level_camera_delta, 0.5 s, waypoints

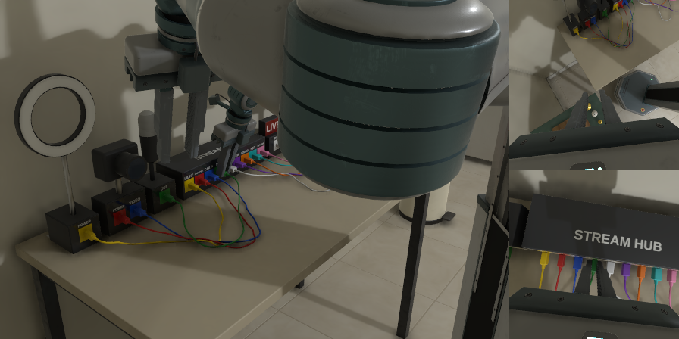R -93 616 1366, -26 94 21, 64 0 77, 13. L -106 263 656, -15 94 30, 89 0 45, 28. Base. Camera 1425, 0 41 91, 100 0 0

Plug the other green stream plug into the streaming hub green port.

R500492500502500502515 L499500500 B500500500
